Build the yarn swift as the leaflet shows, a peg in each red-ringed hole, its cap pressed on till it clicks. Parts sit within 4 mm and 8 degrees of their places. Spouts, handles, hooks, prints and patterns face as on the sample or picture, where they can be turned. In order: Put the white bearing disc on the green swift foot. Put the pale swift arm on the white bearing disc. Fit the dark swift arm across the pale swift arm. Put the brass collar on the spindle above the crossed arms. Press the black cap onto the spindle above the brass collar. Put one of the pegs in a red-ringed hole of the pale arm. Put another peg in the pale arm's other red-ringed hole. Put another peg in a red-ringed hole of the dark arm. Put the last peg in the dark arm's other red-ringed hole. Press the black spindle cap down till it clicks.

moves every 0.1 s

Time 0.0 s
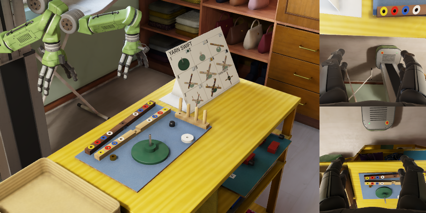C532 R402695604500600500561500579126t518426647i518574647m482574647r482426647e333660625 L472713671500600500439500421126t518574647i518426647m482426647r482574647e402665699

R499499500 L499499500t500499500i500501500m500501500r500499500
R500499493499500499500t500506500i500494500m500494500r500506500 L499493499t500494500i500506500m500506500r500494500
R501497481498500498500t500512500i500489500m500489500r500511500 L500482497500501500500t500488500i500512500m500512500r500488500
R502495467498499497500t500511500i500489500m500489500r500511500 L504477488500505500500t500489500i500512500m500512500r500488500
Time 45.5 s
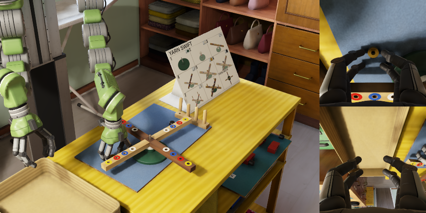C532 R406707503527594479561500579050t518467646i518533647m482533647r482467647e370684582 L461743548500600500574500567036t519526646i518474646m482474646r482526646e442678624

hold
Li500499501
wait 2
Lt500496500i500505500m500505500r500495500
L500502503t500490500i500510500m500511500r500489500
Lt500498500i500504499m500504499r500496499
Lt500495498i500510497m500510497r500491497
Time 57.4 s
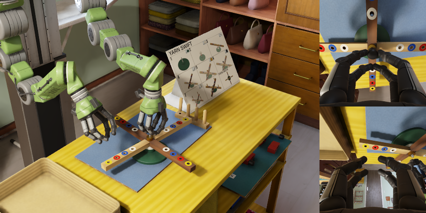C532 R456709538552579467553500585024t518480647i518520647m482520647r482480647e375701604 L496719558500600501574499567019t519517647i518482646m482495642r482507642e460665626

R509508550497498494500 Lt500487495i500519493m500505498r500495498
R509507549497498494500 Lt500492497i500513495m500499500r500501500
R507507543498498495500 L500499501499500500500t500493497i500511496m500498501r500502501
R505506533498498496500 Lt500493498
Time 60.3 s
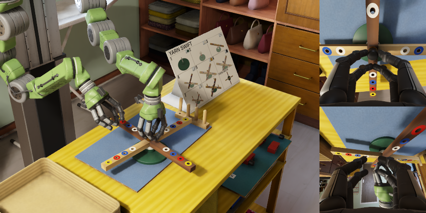C532 R461713564562571465549500587024t518480647i518520647m482520647r482480647e362707616 L495725558500600500574500567018t518517646i518482646m482495642r482506642e459669627

Lt500490497i500514496m500501500r500499500
Lt500494498i500508497m500499500r500501500
Lt500498499i500503499m500501500r500499500
Lt500500499i500500499m500501499r500499499
Lt500500499i500499500m500500499r500500499
Lt500501500i500499500m500499500r500501500
Lt500501500i500499500m500498500r500502500
Li500499500
Lr500501500
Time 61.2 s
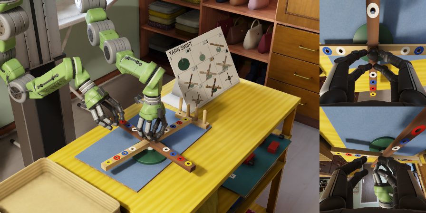C532 R461713564562571465549500587024t518480647i518520647m482520647r482480647e362707616 L495725558500600500574500567025t518520646i518480646m482492643r482510643e459669627

L500497502i500501500
R500500501 L501488503500501500500
L503478507500503500500i500501500m500495501r500504501
L511474520499508499500t500499500
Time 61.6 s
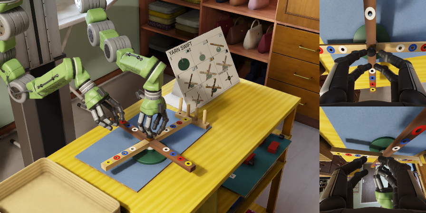C532 R461713564562571465549500587024t518480647i518520647m482520647r482480647e362707616 L497719560500600499577500564024t518520646i518480647m482490643r482511643e460667627

R500497502 L518479534498513499500m500493502r500505502e505511521
R502487503 L522486542498517499500m500494502r500506502e507519525
R508478505e506497497 L525491544498518499500t500501500m500494502r500506502e508517527
R522481511500499500500e525494491 L526495544498518499500i500499500m500495502r500505502e508514527
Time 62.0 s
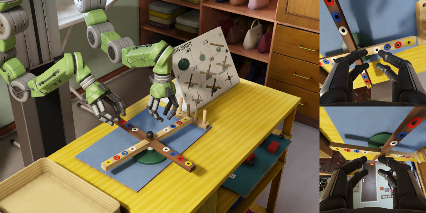C532 R463708565562570465549500587024t518480647i518520647m482520647r482480647e365705615 L506713577502600495590501544024t518520646i518480647m482483645r482518645e462674638

R537488517500497501500 L525496543498518499500
R546496521500497501500 L525496543498519499500
R549501522500497500500 L525494543498518499500
R548504523500496499500 L524494543498518499500m500499500
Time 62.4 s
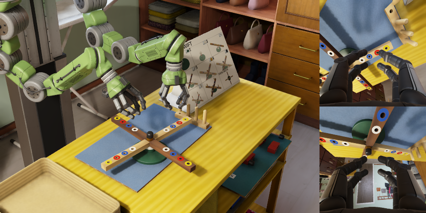C532 R483707573563571468545500589024t518480647i518520647m482520647r482480647e379703612 L518711595501600490598500518025t518520646i518479647m482481647r482519646e465679650

R548504524500496499500 L524494543498518500500
R548504523500496499500 L524494543498518500500
R548504522500496499500 L524494542498518500500r500501500
R548504522500496499500 L524494542498518500500
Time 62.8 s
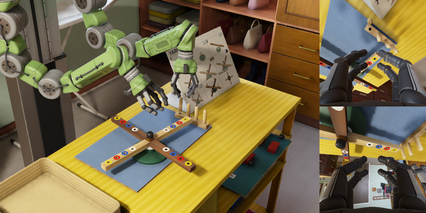C532 R505709583564571471541500591024t518480647i518520647m482520647r482480647e394700612 L528709613498599486600500491025t518520646i518479647m482480647r482520646e470679660

R548504523500497500500 L524495542498518500500
R547505523500497500500 L524494542498518500500
R547505522500496499500 L524494542498518501500
R547504522500496499500 L523493541498517501500
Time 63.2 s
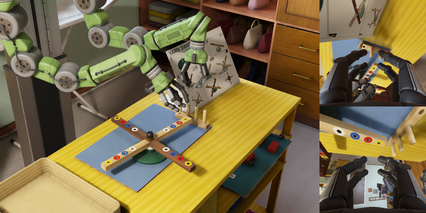C532 R526711593565571474536501593024t518480647i518520647m482520647r482480647e410693614 L539707631493598484593501465025t518520646i518479647m482480647r482520646e476675668

R548504522500496499500 L521494539497517501500
R547504521501496499500e521487503 L517495532498514500500e509464515
R544504520501496499500 L512496523499510500500
R535503516 L506497512500506499500
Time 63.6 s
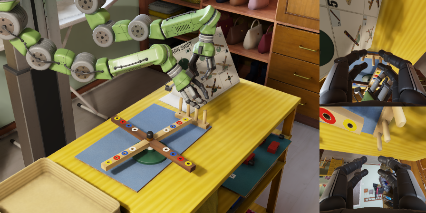C532 R546713602567571477532500595024t518480647i518520647m482520647r482480647e426683617 L547705644489598482586500448025t518520646i518479647m482480647r482520646e480663675

R525501511500498499500 L500498503
R512501506
hold
Re502490498
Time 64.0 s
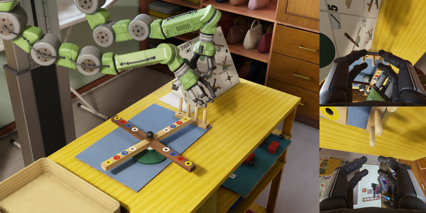C532 R551713605567571478530500595024t518480647i518520647m482520647r482480647e431676618 L547705644489598483585500447025t518520646i518479647m482480647r482520646e481663675

hold
hold
hold
hold
hold
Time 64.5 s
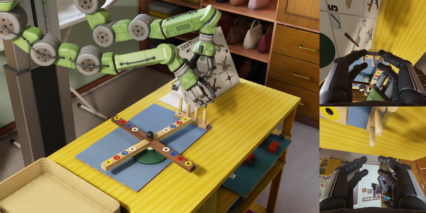C532 R551713605568570478530500595024t518480647i518520647m482520647r482480647e431676618 L547705644489598483585500447025t518520646i518479647m482480647r482520646e481663675

hold
hold
R497499499 L497499499
R496498499 L497499499
L497499499
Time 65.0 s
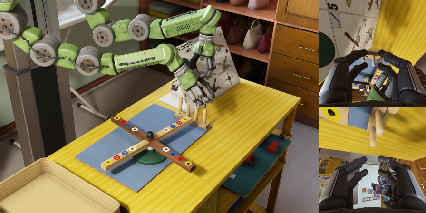C532 R551713604568570478530500595024t518480647i518520647m482520647r482480647e431676618 L546705643489598483585500447025t518520646i518479647m482480647r482520646e481663675

hold
hold
hold
R500507500
R502516500
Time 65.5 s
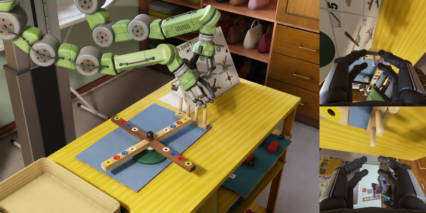C532 R551714604568570478530500595024t518480647i518520647m482520647r482480647e431676618 L546705643489598483585500447025t518520646i518479647m482480647r482520646e481663675

R502519500
R501517500500500500500
R499514500
R498512500
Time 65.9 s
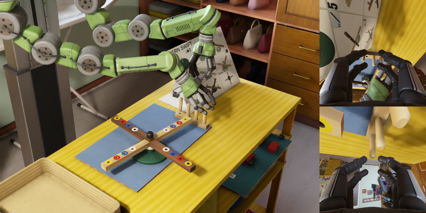C532 R552722604567571478531500595024t518480647i518520647m482520647r482480647e432676618 L546705643489598483585500447025t518520646i518479647m482480647r482520646e481663675

R498511500
R498511500
R498506500
hold
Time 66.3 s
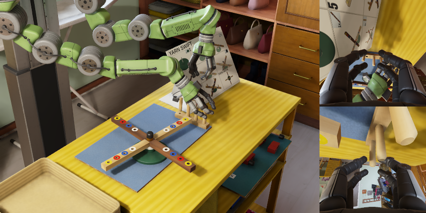C532 R552727604567571478531500595024t518480647i518520647m482520647r482480647e433676618 L546705643489598483585500447025t518520646i518479647m482480647r482520646e481663675

hold
hold
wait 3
R498491500
R498482500
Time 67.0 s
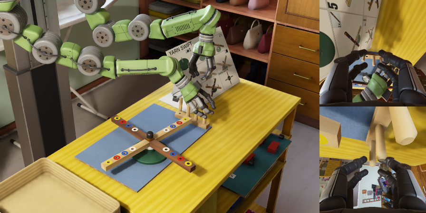C532 R552726604567571478530500595024t518480647i518520647m482520647r482480647e432676618 L546705643489598483585500447025t518520646i518479647m482480647r482520646e481663675

R499474500
R500472499
R503476498
R504482497
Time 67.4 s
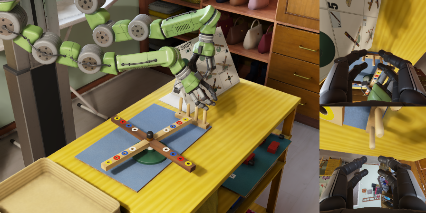C532 R554715604568570478530500595024t518480647i518520647m482520647r482480647e433673618 L546705643489598483585500447025t518520646i518479647m482480647r482520646e481663675

R502491498
hold
hold
hold
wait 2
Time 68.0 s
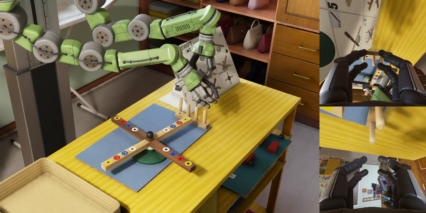C532 R555713603567571478530500595024t518480647i518520647m482520647r482480647e435671618 L546705643489598483585500447025t518520646i518479647m482480647r482520646e481663675

hold
R495507501
R493515503
R492518503
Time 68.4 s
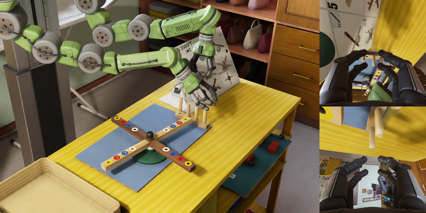C532 R553718604567571478530500595024t518480647i518520647m482520647r482480647e433674618 L546705643489598483585500447025t518520646i518479647m482480647r482520646e481663675

R493516502
R495515501
R497513500501500500500
R497512500
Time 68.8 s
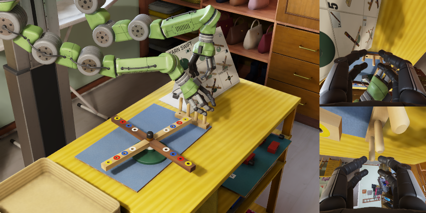C532 R552724605567571479530500595024t518480647i518520647m482520647r482480647e432676618 L546705643489598483585500447025t518520646i518479647m482480647r482520646e481663675

R497511500
R498506500
hold
hold
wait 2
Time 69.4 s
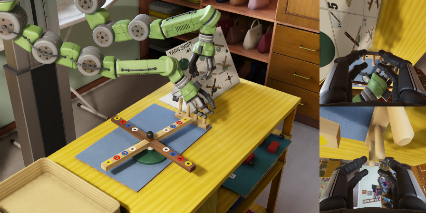C532 R552727605567571479530499595024t518480647i518520647m482520647r482480647e432677618 L546705643489598483585500447025t518520646i518479647m482480647r482520646e481663675

hold
hold
R498491500
R498482500
R499475499
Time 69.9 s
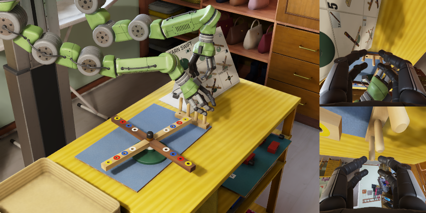C532 R552722605567571479530499595024t518480647i518520647m482520647r482480647e432676618 L546705643489598483585500447025t518520646i518479647m482480647r482520646e481663675

R500473499
R503475498
R504482497
R502491498499500500500
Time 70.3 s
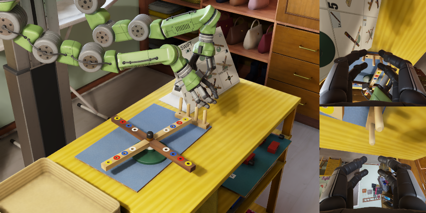C532 R554713604567571479530500595024t518480647i518520647m482520647r482480647e434672618 L546705643489598483585500447025t518520646i518479647m482480647r482520646e481663675

hold
hold
hold
hold
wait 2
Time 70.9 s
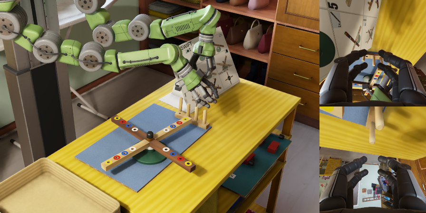C532 R554713604567571478530500595024t518480647i518520647m482520647r482480647e434672618 L546705643489598483585500447025t518520646i518479647m482480647r482520646e481663675

R495507500
R493515501
R492519502
R494516502
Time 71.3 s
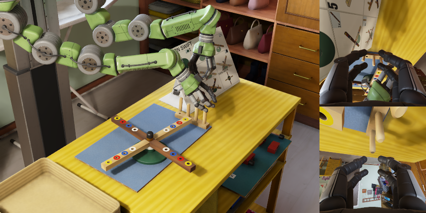C532 R553720604567571478530500595024t518480647i518520647m482520647r482480647e433675618 L546705643489598483585500447025t518520646i518479647m482480647r482520646e481663675

R496514501
R497512500
R497512500
R498511500e502495499 Le502501499
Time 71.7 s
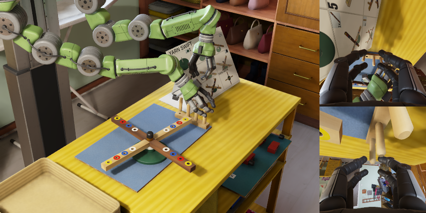C532 R552726604567571478530500595024t518480647i518520647m482520647r482480647e432677618 L546705643489598483585500447025t518520646i518479647m482480647r482520646e481663675

R498506500
R497501500501500500500
hold
hold
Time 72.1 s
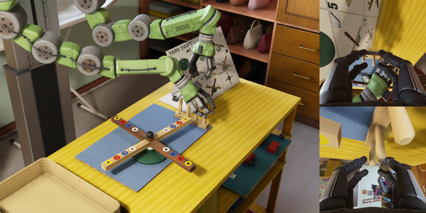C532 R552727604567571479530500595024t518480647i518520647m482520647r482480647e432676618 L546705643489598483585500447025t518520646i518479647m482480647r482520646e481663675

hold
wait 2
R501499499t500506500i500495500m500495500r500505500
R503499498
R502498498t500506500i500495500m500495500r500505500
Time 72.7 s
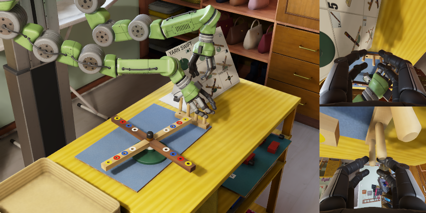C532 R553727604567571479530500595015t518485647i518516647m482516647r482484647e434674618 L546705643489598483585500447025t518520646i518479647m482480647r482520646e481663675

Rt500506500i500494500m500494500r500505500
R498498500t500506500i500495500m500495500r500505500
Rt500506500i500494500m500494500r500505500
Rt500506500i500494500m500494500r500505500
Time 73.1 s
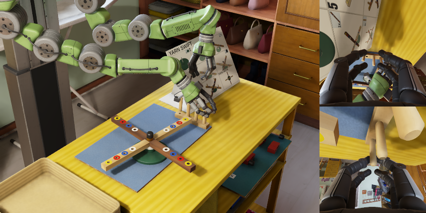C532 R554727604567571479530500595003t518492647i518510647m482510647r482489647e434673618 L546705643489598483585500447025t518520646i518479647m482480647r482520646e481663675

R498497500t500505500i500494500m500494500r500505500
R498490500t500501500i500494500m500495500r500505500
R498480500t500506497i500491496m500493497r500507497
R496470499t500515492i500479488m500480489r500520489
